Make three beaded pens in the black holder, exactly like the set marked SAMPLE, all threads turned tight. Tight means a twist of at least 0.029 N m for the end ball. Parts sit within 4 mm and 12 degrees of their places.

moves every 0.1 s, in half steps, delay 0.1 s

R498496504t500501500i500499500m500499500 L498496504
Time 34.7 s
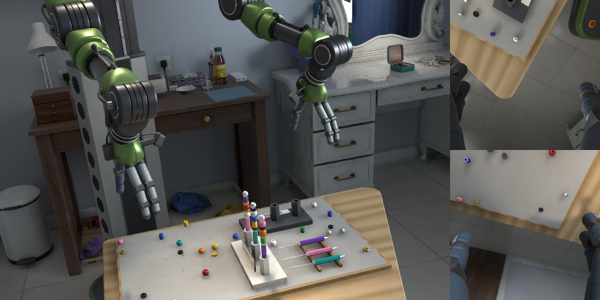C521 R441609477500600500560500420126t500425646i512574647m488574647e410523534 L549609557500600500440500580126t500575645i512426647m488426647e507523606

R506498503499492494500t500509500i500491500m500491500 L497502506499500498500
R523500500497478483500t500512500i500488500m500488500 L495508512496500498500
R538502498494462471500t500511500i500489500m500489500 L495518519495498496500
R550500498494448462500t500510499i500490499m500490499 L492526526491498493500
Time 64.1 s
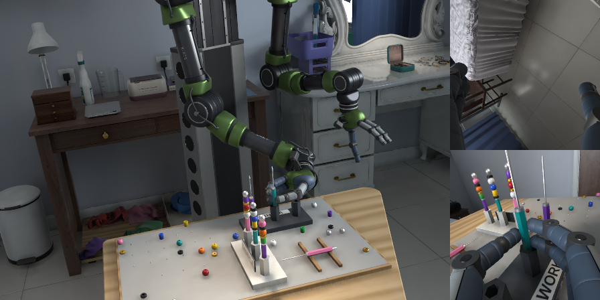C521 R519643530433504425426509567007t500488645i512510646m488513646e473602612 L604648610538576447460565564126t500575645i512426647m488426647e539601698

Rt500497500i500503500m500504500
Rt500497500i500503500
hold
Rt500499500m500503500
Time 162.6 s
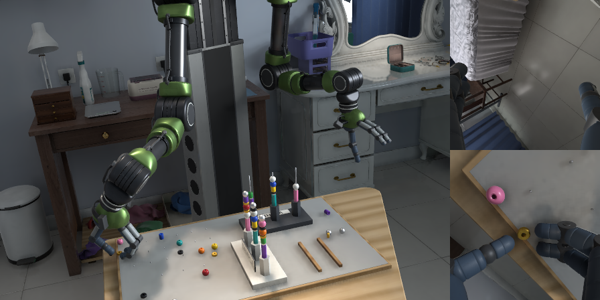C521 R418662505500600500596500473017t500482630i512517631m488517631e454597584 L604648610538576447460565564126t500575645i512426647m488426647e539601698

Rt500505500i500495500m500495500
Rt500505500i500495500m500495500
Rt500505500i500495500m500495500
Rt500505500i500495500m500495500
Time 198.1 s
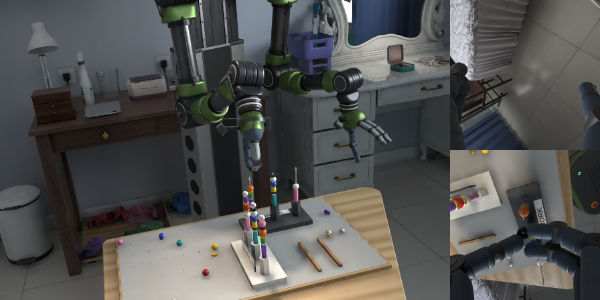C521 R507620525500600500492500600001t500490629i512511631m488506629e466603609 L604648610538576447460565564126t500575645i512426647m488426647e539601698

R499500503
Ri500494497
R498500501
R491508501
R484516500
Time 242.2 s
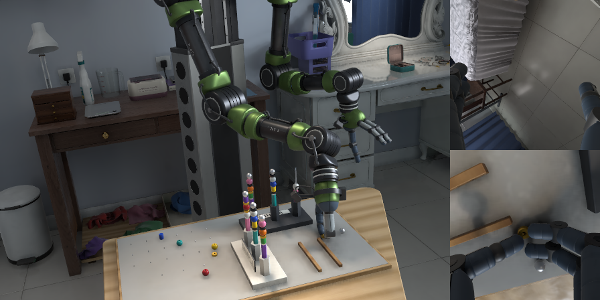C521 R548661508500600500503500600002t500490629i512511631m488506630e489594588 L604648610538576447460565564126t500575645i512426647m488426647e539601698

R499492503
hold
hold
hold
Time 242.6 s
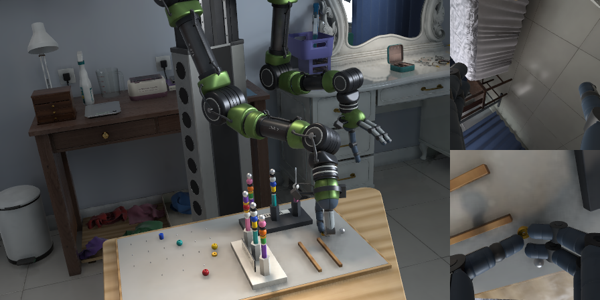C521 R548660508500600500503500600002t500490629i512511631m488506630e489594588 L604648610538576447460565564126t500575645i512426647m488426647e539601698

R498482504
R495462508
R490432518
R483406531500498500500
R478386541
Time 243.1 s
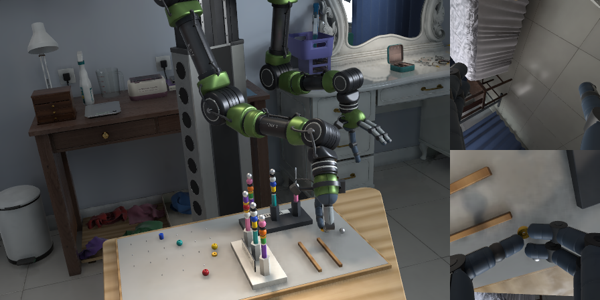C521 R548654510500600500503500600002t500490629i512511631m488506630e488595590 L604648610538576447460565564126t500575645i512426647m488426647e539601698

R474374550500496500500
R472368554
R469370562
R464384572503496501500
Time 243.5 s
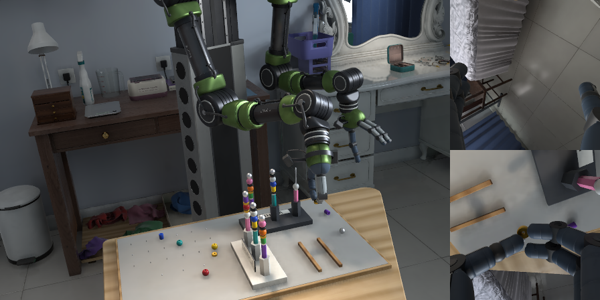C521 R544635517500600499502501600001t500490629i512511631m488506630e484598595 L604648610538576447460565564126t500575645i512426647m488426647e539601698

R459404580
R458434578
R464462568501498502500
R475484548
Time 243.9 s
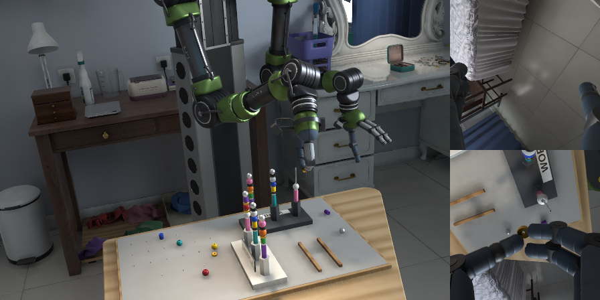C521 R539621528501600500500500600001t500490630i512511631m488506630e479600600 L604648610538576447460565564126t500575645i512426647m488426647e539601698

R486494527
hold
hold
hold
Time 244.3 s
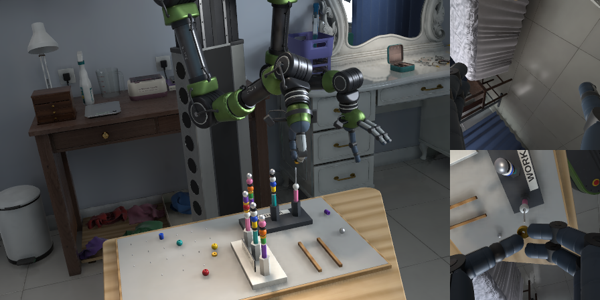C521 R536619533500600500500500600001t500490630i512511631m488506630e478600602 L604648610538576447460565564126t500575645i512426647m488426647e539601698

R500498504
R499498505
hold
hold
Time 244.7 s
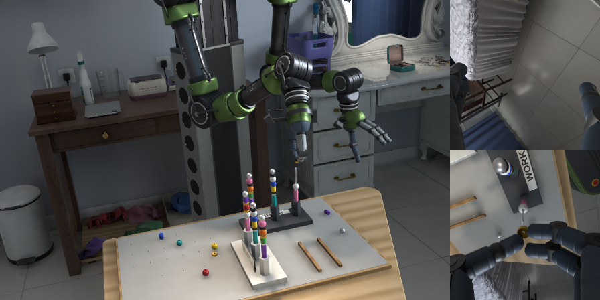C521 R536619533500600500500500600001t500490630i512511631m488506630e478600602 L604648610538576447460565564126t500575645i512426647m488426647e539601698

R499500503
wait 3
R493508500
R490518499
R489526497
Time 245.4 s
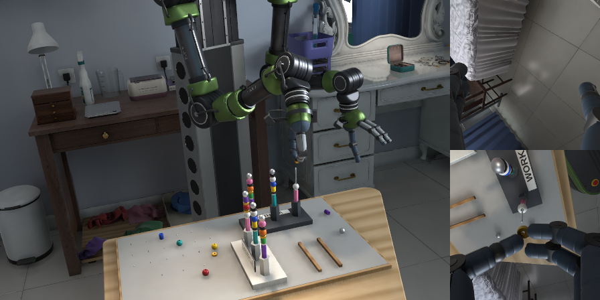C521 R536620533500600500500500600001t500490630i512511631m488506630e478601602 L604648610538576447460565564126t500575645i512426647m488426647e539601698

R493530500t500503499i500494496m500499499
R494540501
R497552502
R497560502
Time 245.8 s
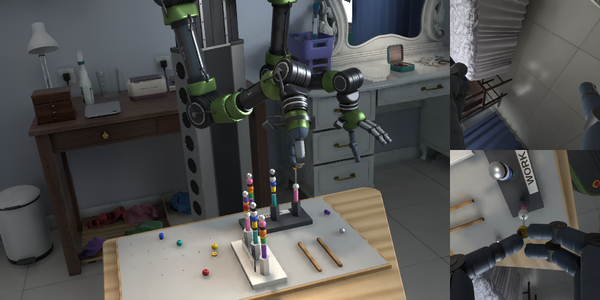C521 R535624533500600500500500600001t500490630i512510630m488506629e476601604 L604648610538576447460565564126t500575645i512426647m488426647e539601698

R497560502
R495544503
hold
hold
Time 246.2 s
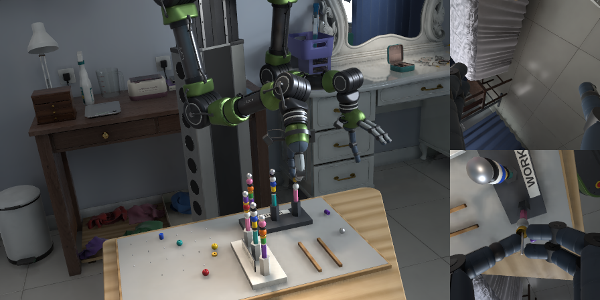C521 R535634533500600500500500600001t500489631i512510630m488506629e473602606 L604648610538576447460565564126t500575645i512426647m488426647e539601698

hold
hold
Rt500503498i500497499
Rt500501499i500499500
Rt500499500i500501500m500501500
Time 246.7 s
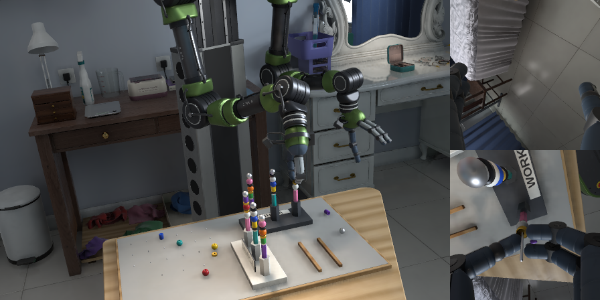C521 R535634533500600500500500600001t500489630i512510630m488506629e473602606 L604648610538576447460565564126t500575645i512426647m488426647e539601698

Rt500497500i500502500m500502500
Rt500496500i500504500m500504500
Rt500492500i500508500m500509501
Rt500492499i500508500m500511501
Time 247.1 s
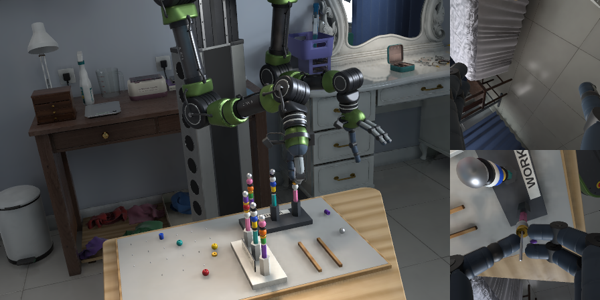C521 R535634533500600500500500600007t500486630i512513630m488508629e473602606 L604648610538576447460565564126t500575645i512426647m488426647e539601698

Rm500509501
Rm500506501
Ri500501501
R500494500
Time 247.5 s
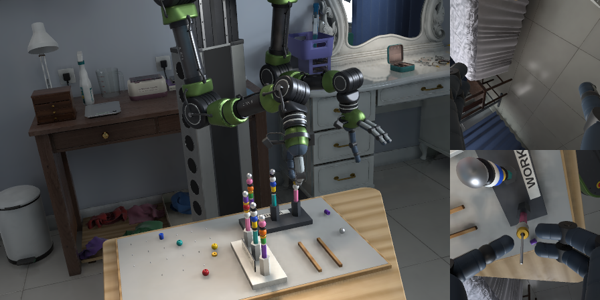C521 R535634533500600500500500600022t500479629i512519630m488518630e473602606 L604648610538576447460565564126t500575645i512426647m488426647e539601698

R500474500
R496448498
R484418489500504500500
R467402471500510500500
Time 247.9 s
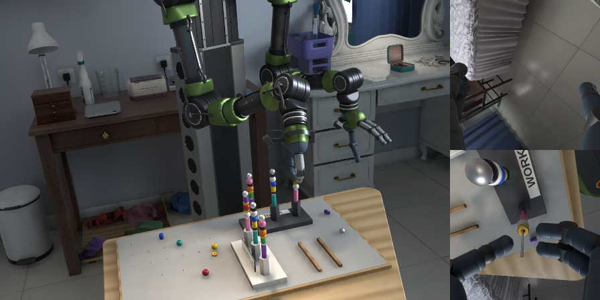C521 R534630533500600500500500600023t500479629i512520631m488519630e474602605 L604648610538576447460565564126t500575645i512426647m488426647e539601698

R441412447500514500500
R419434425500518500500
R399462408500520500500
R391482402500522500500
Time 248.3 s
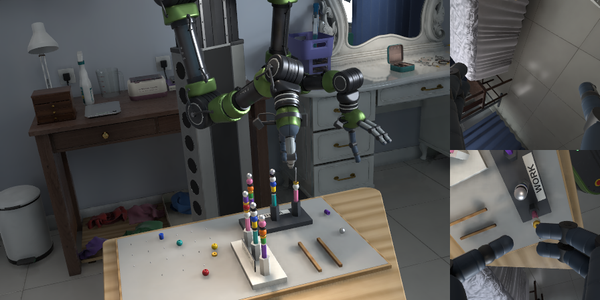C521 R526618525500600500507500600023t500479629i512520631m488519630e476600599 L604648610538576447460565564126t500575645i512426647m488426647e539601698

R388492397500522500500
R388496397498524501500
R388498397498524501500
R386498398498526501500
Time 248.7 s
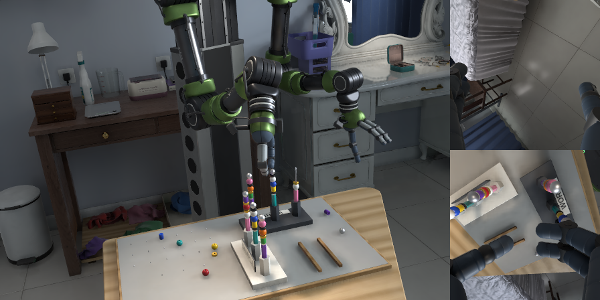C521 R509616509501600500519500598023t500479629i512520631m488519630e474599592 L604648610538576447460565564126t500575645i512426647m488426647e539601698

R386500398498524501500
R386500398498526501500
R388504397498526501500
R390516400498526501500
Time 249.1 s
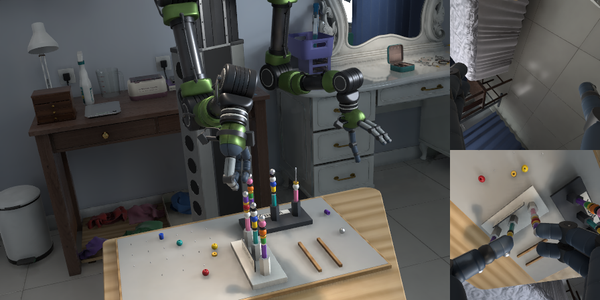C521 R492617493500600500532500595023t500479629i512520631m488519630e472596583 L604648610538576447460565564126t500575645i512426647m488426647e539601698

R404546413500528500500
R422580430498528501500
R449612456498528501500
R472632477498524501500
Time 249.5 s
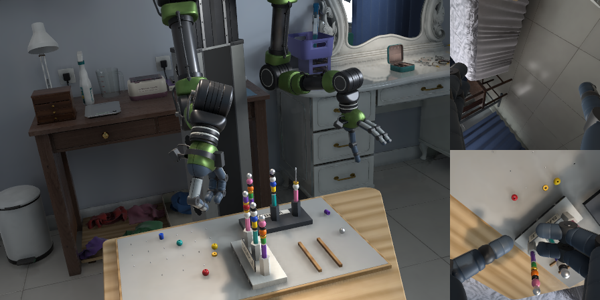C521 R477624479501600501545499589023t500479629i512520631m488519630e469593576 L604648610538576447460565564126t500575645i512426647m488426647e539601698

R490640492498520501500
R497638499498516501500
R500620504498512501500
R500594504
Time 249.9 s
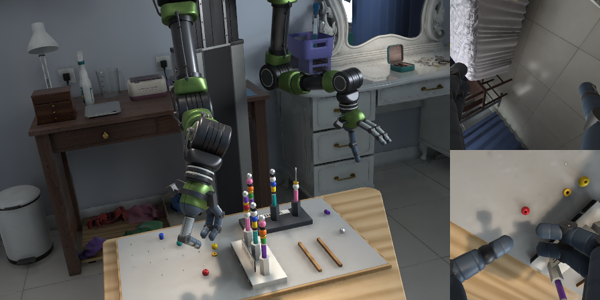C521 R475645477500600501555499584023t500479629i512520631m488519630e469594576 L604648610538576447460565564126t500575645i512426647m488426647e539601698

R500558504
R500530504
hold
R500502504500502500500
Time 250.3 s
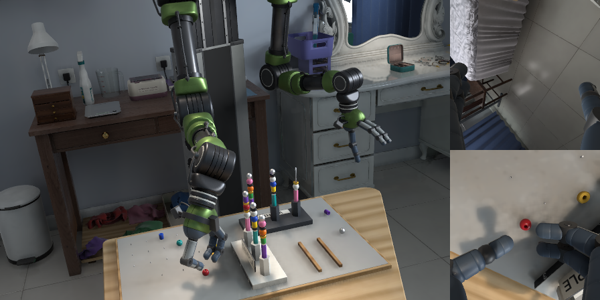C521 R475655477500600500557500582023t500479629i512520631m488519630e469594577 L604648610538576447460565564126t500575645i512426647m488426647e539601698

R501500502
hold
hold
R501516502
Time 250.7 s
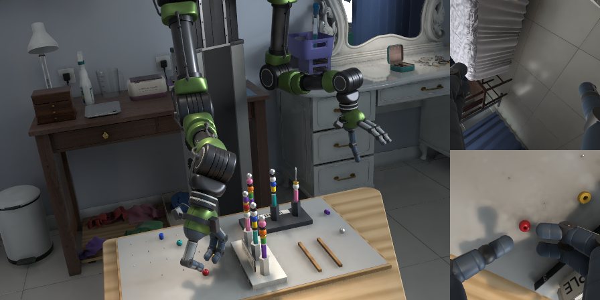C521 R475655477500600500557500582023t500479629i512520631m488519630e469594576 L604648610538576447460565564126t500575645i512426647m488426647e539601698

R501532502497500499500
R501538502
R501532502
R501520502
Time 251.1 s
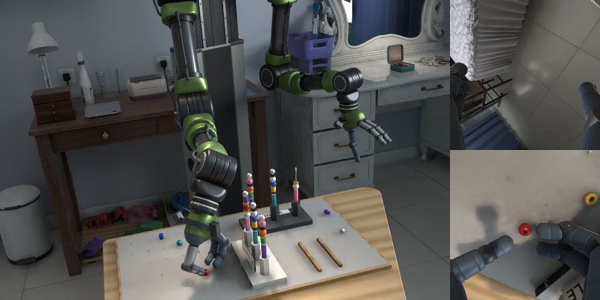C521 R475660477500600500557500582023t500479629i512520631m488519630e469594576 L604648610538576447460565564126t500575645i512426647m488426647e539601698

R501510502500500500500
hold
hold
hold
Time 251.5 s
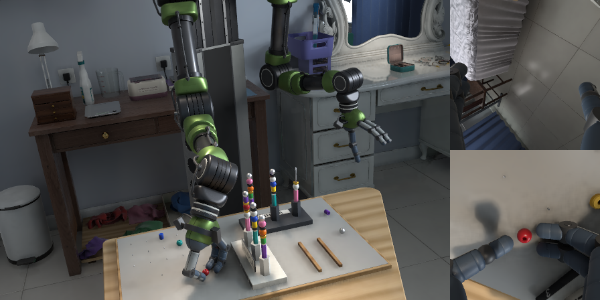C521 R475662477500600500557500582023t500479629i512520631m488519630e469594576 L604648610538576447460565564126t500575645i512426647m488426647e539601698

Rt500504500i500495500m500496500
Rt500505500m500495500
Rt500505500i500495500m500495500
Rt500505500i500495500m500495500
Rt500505500i500495500m500495500
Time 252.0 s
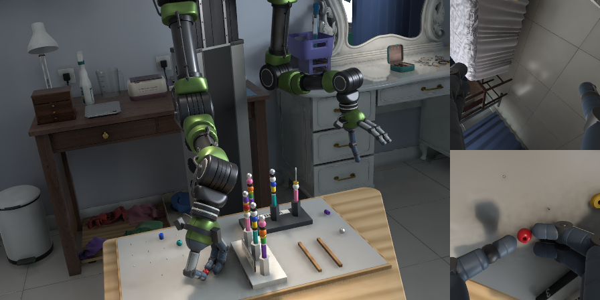C521 R475662477500600500557500582014t500484629i512515631m488515630e469594576 L604648610538576447460565564126t500575645i512426647m488426647e539601698

Rt500505500i500495500m500495500
Rt500499500i500500499m500495500
Rm500495500
Rm500495500
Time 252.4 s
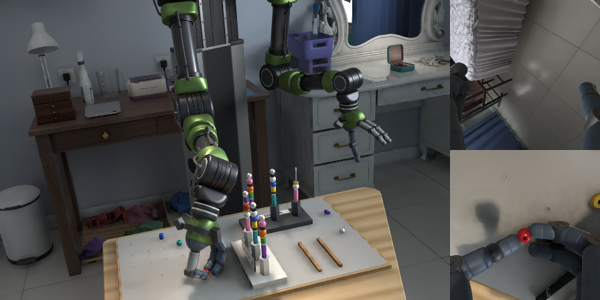C521 R475662477500600500557500582008t500486630i512513632m488509631e469593576 L604648610538576447460565564126t500575645i512426647m488426647e539601698

Rt500502499i500498499m500500499
Rt500505498i500496499m500500499
Rt500506498m500500499
R498494501i500496498m500499499
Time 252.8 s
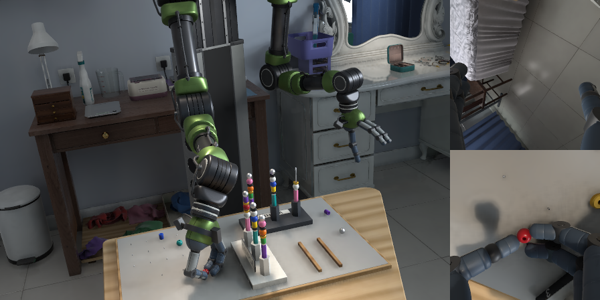C521 R475662477500600500557500582007t500486629i512513631m488507630e469594576 L604648610538576447460565564126t500575645i512426647m488426647e539601698

R498480501i500495498
R499458503500498500500
R499426503500496500500
R499396503500492500500
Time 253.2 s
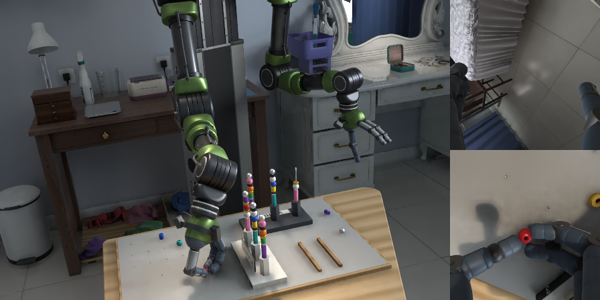C521 R475658477500600500557500582004t500488629i512513631m488506629e469594577 L604648610538576447460565564126t500575645i512426647m488426647e539601698

R499372503500486500500
R500358504500484500500
R504352507500480500500
R513352513500478500500
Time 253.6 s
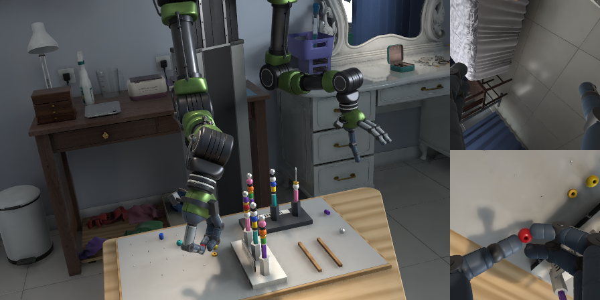C521 R475640477500600499552500586004t500488629i512513631m488506629e468594577 L604648610538576447460565564126t500575645i512426647m488426647e539601698

R533366532501474502500
R556388555500472500500
R581424578502472499500
R596456592502472499500
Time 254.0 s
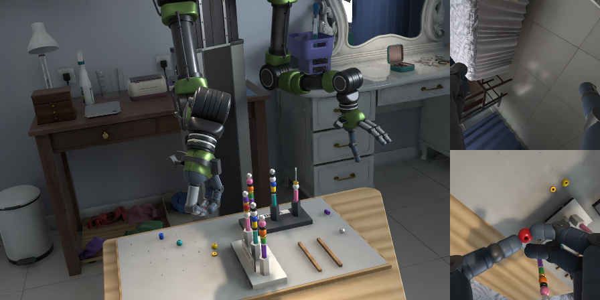C521 R480620482500600499540501592004t500488629i512513631m488506629e470595579 L604648610538576447460565564126t500575645i512426647m488426647e539601698

R606480600503474501500
R609492603503474501500
R610498604500476500500
R612498603500476500500
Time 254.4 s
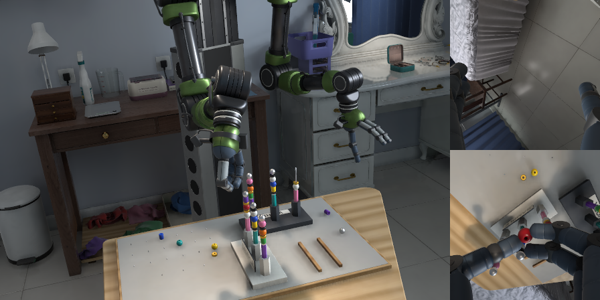C521 R496616497500600499526501597004t500488629i512513631m488506629e473598588 L604648610538576447460565564126t500575645i512426647m488426647e539601698

R611500606502476499500t500502499i500494497
R610500604502476499500
R610500604502478499500
R610500604502480499500
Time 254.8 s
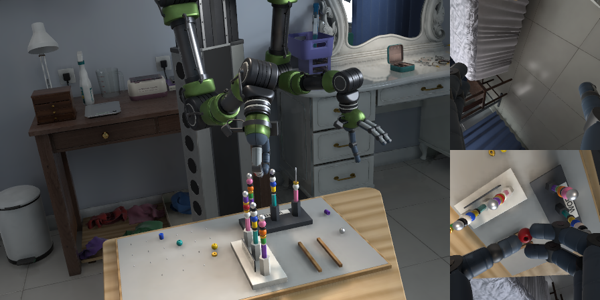C521 R514616512500600499514501599004t500488629i512513631m488506629e475600596 L604648610538576447460565564126t500575645i512426647m488426647e539601698

R608502601502482499500
R601506596502484499500
R581516578502486499500
R557524557500488500500
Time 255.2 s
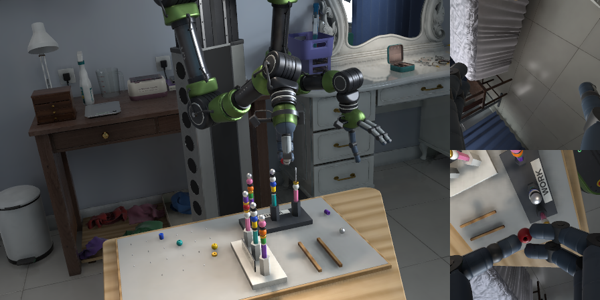C521 R531617527499600500504500600004t500488629i512513631m488506629e478600600 L604648610538576447460565564126t500575645i512426647m488426647e539601698

R534522533
hold
R506504506501498497500
hold
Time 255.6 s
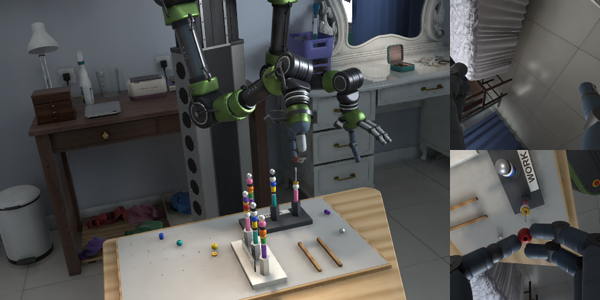C521 R536620532499600499500501600004t500488629i512513631m488506629e478600602 L604648610538576447460565564126t500575645i512426647m488426647e539601698

hold
hold
R493508500
R488518500
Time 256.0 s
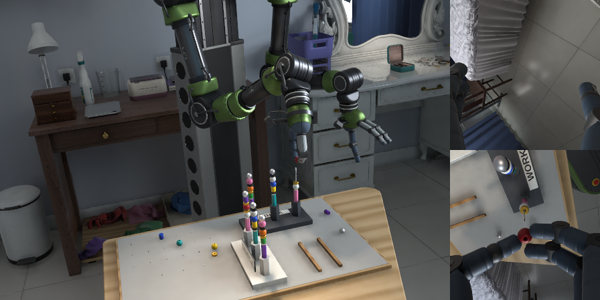C521 R537620532500600500500500600004t500488629i512513631m488506629e478601602 L604648610538576447460565564126t500575645i512426647m488426647e539601698

R487526501
R489530502
R494538501
R496546500
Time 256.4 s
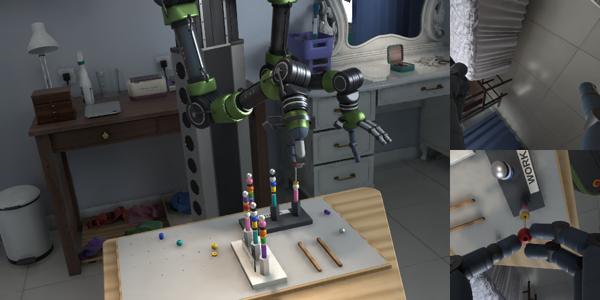C521 R535625532500600500499500600004t500488629i512513631m488506629e476601604 L604648610538576447460565564126t500575645i512426647m488426647e539601698

R497552502
R495550503
R495538503
hold
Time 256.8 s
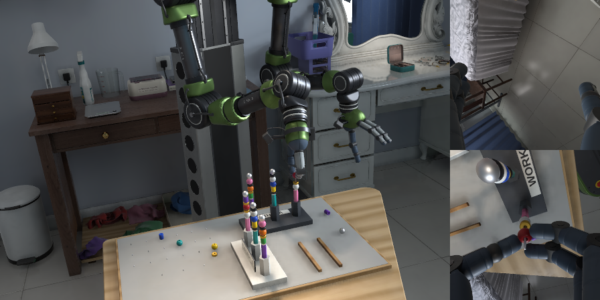C521 R535632532500600500500500600004t500488629i512513631m488506629e474602605 L604648610538576447460565564126t500575645i512426647m488426647e539601698

hold
hold
hold
hold
Rt500501500i500497498
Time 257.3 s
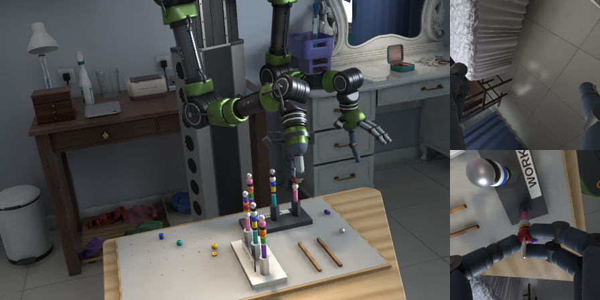C521 R535634532500600500500500600004t500488629i512513631m488506629e473602606 L604648610538576447460565564126t500575645i512426647m488426647e539601698

Rt500499500i500499500
Rt500499500i500502500m500502500
Rt500497500i500503500m500503500
Rt500496499i500504499m500505500
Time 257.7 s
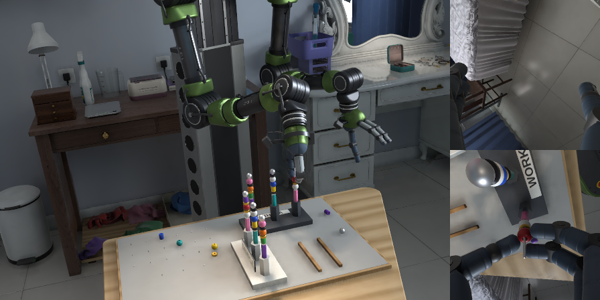C521 R535634532500600500500500600008t500486629i512515631m488507629e473602606 L604648610538576447460565564126t500575645i512426647m488426647e539601698

Rt500493500i500507500m500511501
Rt500495500i500504500m500510501
Ri500502500m500508501
hold
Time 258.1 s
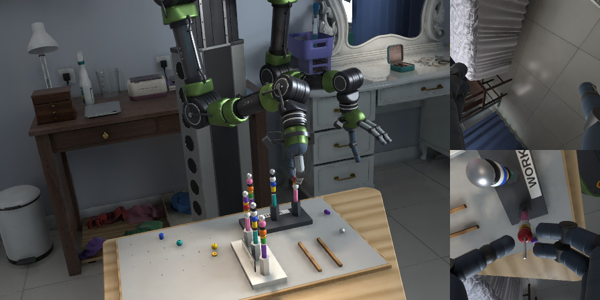C521 R535634532500600500500500600022t500480629i512520631m488517630e473602606 L604648610538576447460565564126t500575645i512426647m488426647e539601698

hold
R498490501
R498476501
R498456501
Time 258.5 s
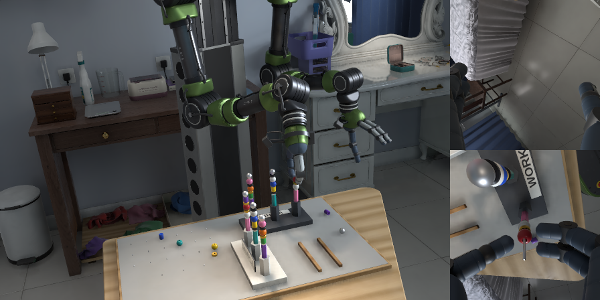C521 R534633532500600500500500600023t500480629i512520631m488519630e473602606 L604648610538576447460565564126t500575645i512426647m488426647e539601698

R498438501
R500432500
R499438503
R499454503
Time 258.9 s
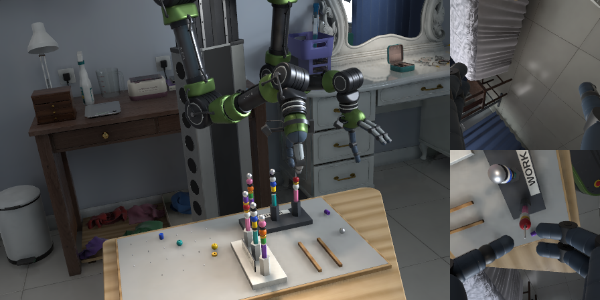C521 R535623532500600500500500600023t500480629i512520631m488519630e475601604 L604648610538576447460565564126t500575645i512426647m488426647e539601698

hold
hold
R498494501
hold
